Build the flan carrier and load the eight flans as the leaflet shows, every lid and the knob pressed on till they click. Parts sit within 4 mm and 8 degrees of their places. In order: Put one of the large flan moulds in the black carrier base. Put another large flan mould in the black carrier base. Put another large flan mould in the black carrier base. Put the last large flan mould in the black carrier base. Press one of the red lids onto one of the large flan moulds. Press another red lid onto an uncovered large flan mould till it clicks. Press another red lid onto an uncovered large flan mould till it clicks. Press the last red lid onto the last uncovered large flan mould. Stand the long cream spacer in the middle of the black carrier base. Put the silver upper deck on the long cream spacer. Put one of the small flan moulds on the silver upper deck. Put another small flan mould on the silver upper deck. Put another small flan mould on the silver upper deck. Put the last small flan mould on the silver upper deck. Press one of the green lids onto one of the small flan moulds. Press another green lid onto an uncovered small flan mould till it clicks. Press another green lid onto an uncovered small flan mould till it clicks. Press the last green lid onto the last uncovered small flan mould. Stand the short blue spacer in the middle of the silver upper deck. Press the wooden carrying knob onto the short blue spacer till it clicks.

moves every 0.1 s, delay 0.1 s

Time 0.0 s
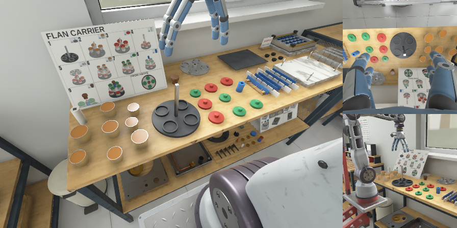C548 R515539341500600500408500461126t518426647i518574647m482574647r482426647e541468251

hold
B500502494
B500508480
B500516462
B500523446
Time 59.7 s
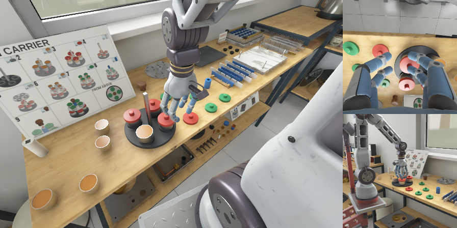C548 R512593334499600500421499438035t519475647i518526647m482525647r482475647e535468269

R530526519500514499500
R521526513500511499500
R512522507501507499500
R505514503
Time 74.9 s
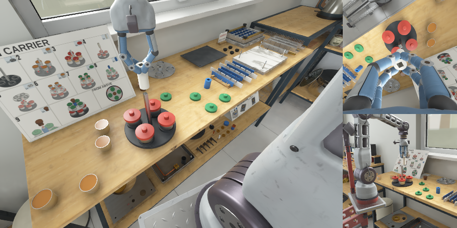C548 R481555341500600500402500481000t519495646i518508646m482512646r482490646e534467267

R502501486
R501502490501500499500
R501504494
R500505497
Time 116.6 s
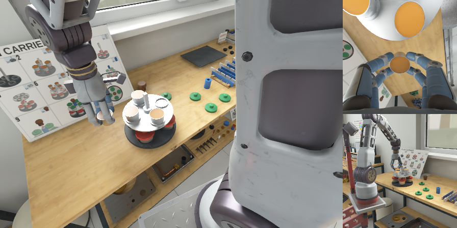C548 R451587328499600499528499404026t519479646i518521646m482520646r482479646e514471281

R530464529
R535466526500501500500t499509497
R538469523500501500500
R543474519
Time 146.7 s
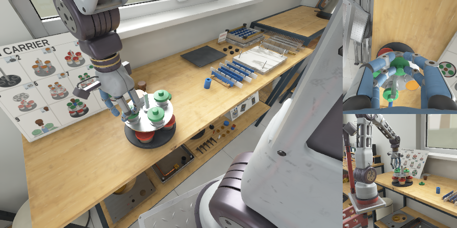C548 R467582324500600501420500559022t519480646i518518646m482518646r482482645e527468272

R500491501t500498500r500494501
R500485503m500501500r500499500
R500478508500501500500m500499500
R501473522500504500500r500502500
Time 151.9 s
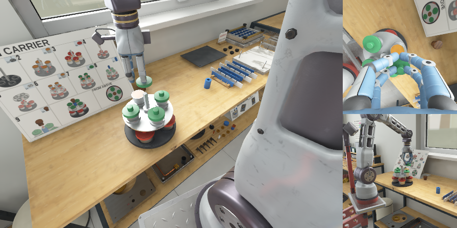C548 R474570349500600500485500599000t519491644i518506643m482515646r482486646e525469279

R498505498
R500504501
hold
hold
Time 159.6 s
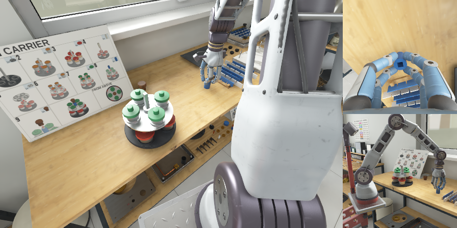C548 R546606397500600499471501596007t519490647i518513647m482514647r482488647e541486323

Rt500502499i500497499m500497499r500504499
Rt500505497i500493497m500492497r500508496
Rt500509495i500488494m500487494r500512493
Rt500510495i500486494m500485494r500514493
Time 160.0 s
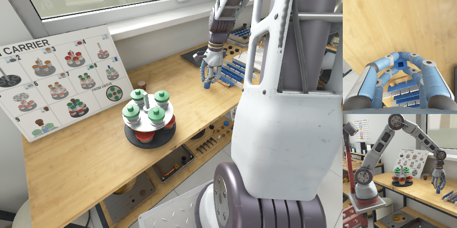C548 R546606397500600499471501596003t519492646i518511647m482513647r482491647e541486323

R499494499
R497484497
R490473490
R481468479500499500500
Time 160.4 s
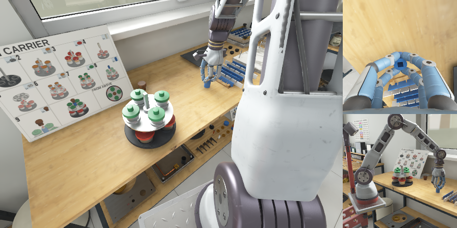C548 R545602396500600500471501596001t520493646i518511646m482509645r482494645e540483319

R472466471500497500500
R467469467500496500500
R465471465500496500500
R465473464500496500500
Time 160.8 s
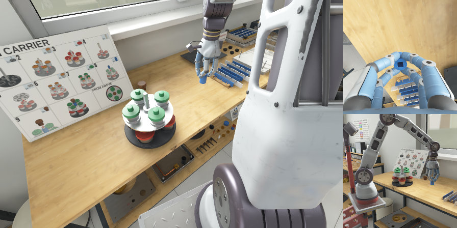C548 R535591386500600500468500595001t520493646i518511646m482509645r482494645e536477307

R464474464499496501500
R464475465499496501500
R464474464499496500500
R463474464500496500500
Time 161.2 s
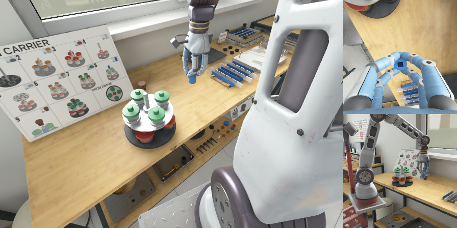C548 R521580372500600500462500593001t520493646i518511646m482509645r482494645e533471291

R463474464500496501500
R464475464499496501500
R463475465499496500500
R463476464499496500500
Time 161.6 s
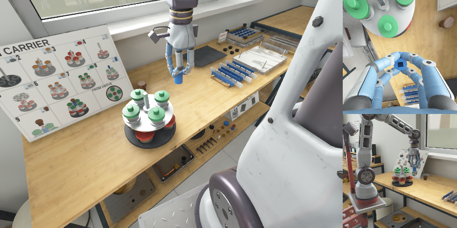C548 R506570357500600500457500590001t520493646i518511646m482509645r482494645e533468276

R464477465500497501500
R466480466500497501500
R472488473
R482499482
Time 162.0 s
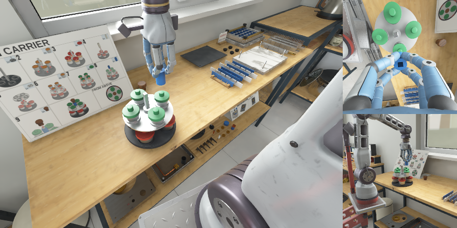C548 R491561343500600501453499588001t520494646i518511646m482509645r482494645e536467265

R491506492
R496507497499499500500
R499505500
R500503500
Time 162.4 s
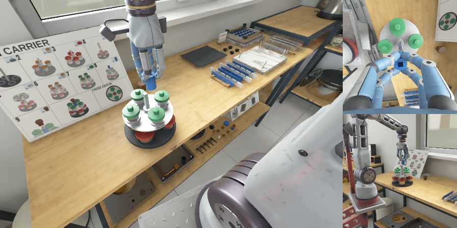C548 R486562338501600500452500587001t520494646i518511646m482509645r482494645e536467265

hold
hold
hold
R494501498500498501500
R489501495500496501500
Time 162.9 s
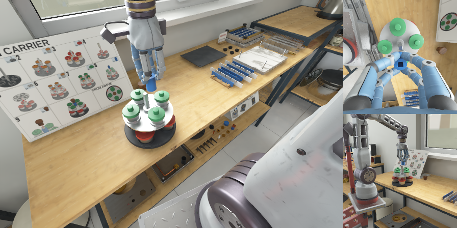C548 R486562338501600500451500587001t520494646i518511646m482509645r482494645e536467265

R487502494500495501500
R490502495500496500500
R494504497
R497504499
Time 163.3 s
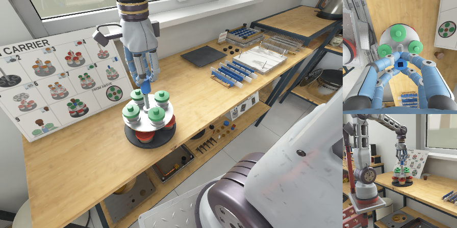C548 R482563336500600500446500584001t520494646i518511646m482509645r482494645e535467266

R500505500
R500506500
R500508500
R500509500
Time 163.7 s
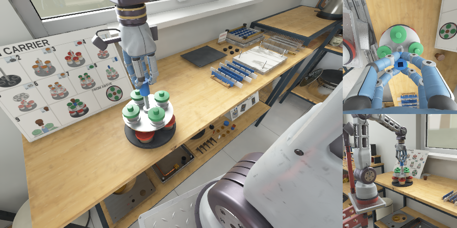C548 R481565336500600500446500584001t520494646i518511646m482509645r482494645e535467266

R500506500
hold
R500500500
hold
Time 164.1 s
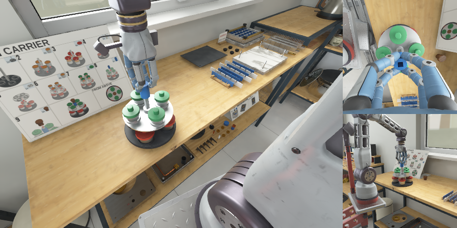C548 R481567336500600500446500584001t520494646i518511646m482509645r482494645e534467267

hold
R500512500
R500524500
R500531501
R500527500
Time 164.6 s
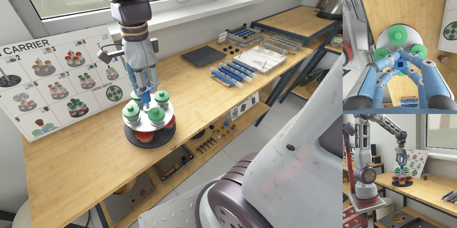C548 R481575336500600500446500584001t520493646i518510646m482509645r482494645e532468270

R500519500
R500509500
hold
hold
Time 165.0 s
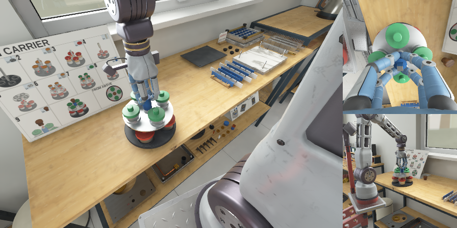C548 R481580336500600500446500584001t520493646i518510646m482508645r482493645e530468272

hold
Rt499506498i500490496m500493497r500508497
R499499500t499494500i500502499m500504500r500495500
Rt499481501i500516500m500518501r500481501
R500497500t499477500i500520500m500522501r500477501
R500488500t499480500i500520501m500520501r500477501
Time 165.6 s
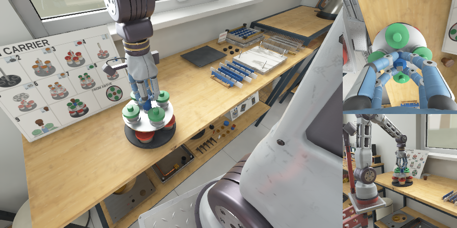C548 R481580336500600500446500584020t519482647i518518646m482517646r482484646e530468272

R500478500t500491500i500510501m500510501r500489501
R499472503t500498500m500503500r500496500
R498473508
R493482521500499500500r500501500
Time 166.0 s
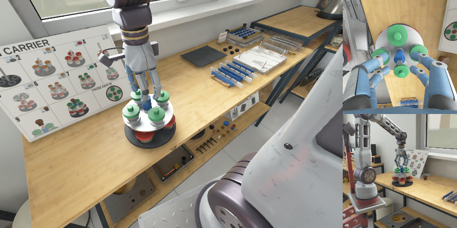C548 R481572337500600500446500584047t519468646i518531647m482531647r482468647e533468269

R489493533i500499500
R485506543499498500500
R484514546500498500500
R484521547
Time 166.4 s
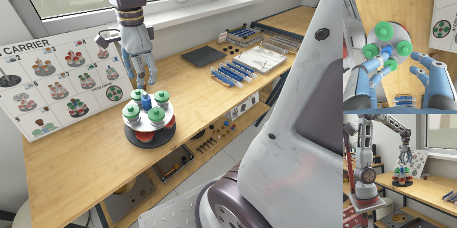C548 R477568349499600500445500584046t519469646i518531647m482531647r482469647e527469277

R486524546501498500500
R487527545
R487529544501498500500
R489530543500498500500
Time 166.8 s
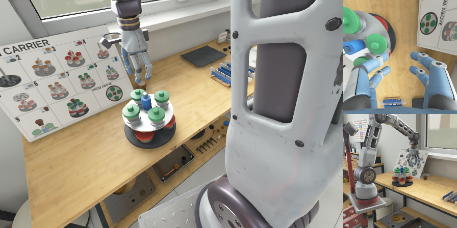C548 R471579369500600499443500582046t519469646i518531647m482531647r482469647e515476300

R490531543500498500500
R492532542501498500500
R494533539
R497531529501499500500
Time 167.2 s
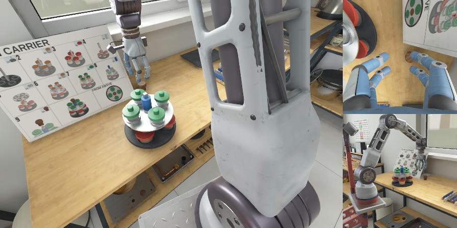C548 R468590385500600499441501580046t519469646i518531647m482531647r482469647e509484313

R498527519
R499518509
R500510503
R500504500
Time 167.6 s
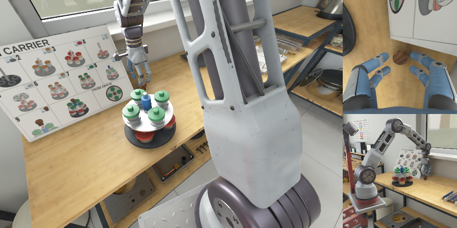C548 R467601394500600500440500580046t519469646i518531647m482531647r482469647e505491322

hold
hold
hold
R501506500t500501500i500498500m500498500r500502500
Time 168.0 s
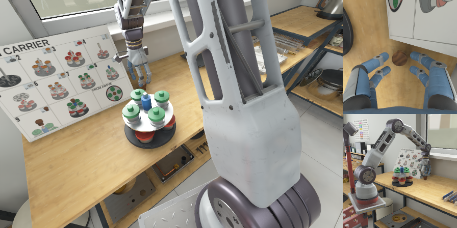C548 R467602394500600500440500580046t519469646i518531647m482531647r482469647e505491322

R501513499t500505500i500494500m500495500r500506500
R501515500t500508500i500491500m500492500r500509500
R500512500t500510500i500489500m500490500r500511500
R500507500t500511500i500489500m500489500r500511500
